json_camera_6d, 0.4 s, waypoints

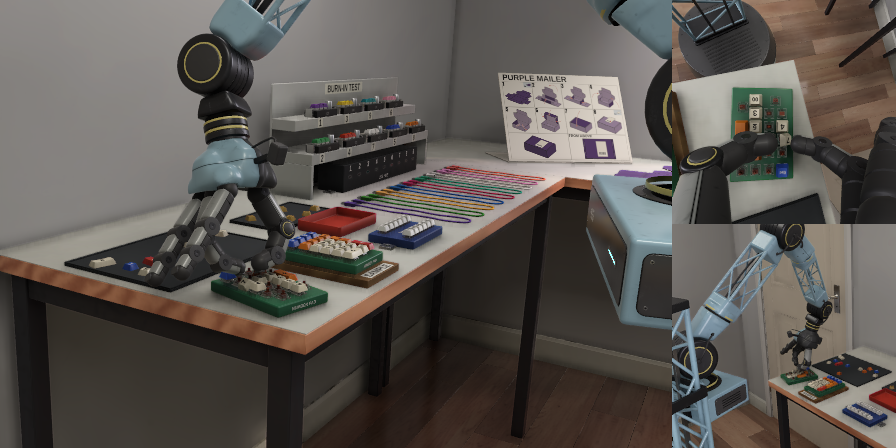R -114 62 988, 17 98 -9, -71 6 -70, 15, tips 0 -20 158, 30 122 160, 0 18 160, -30 123 159. Camera 340, 4 -97 -24
{"arm": {"position": [-0.114, 0.062, 0.988], "rotation": [0.680, -0.188, -0.708, -0.712, 0.059, -0.700], "gripper": 0.015, "thumb": [0.000, -0.020, 0.158], "index": [0.030, 0.122, 0.160], "middle": [0.000, 0.018, 0.160], "ring": [-0.030, 0.123, 0.159]}}

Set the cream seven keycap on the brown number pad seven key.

{"arm": {"position": [-0.114, 0.060, 0.988], "rotation": [0.680, -0.183, -0.710, -0.712, 0.064, -0.699], "gripper": 0.014, "thumb": [0.000, -0.020, 0.158], "index": [0.030, 0.124, 0.157], "middle": [0.000, 0.018, 0.161], "ring": [-0.030, 0.124, 0.157]}}
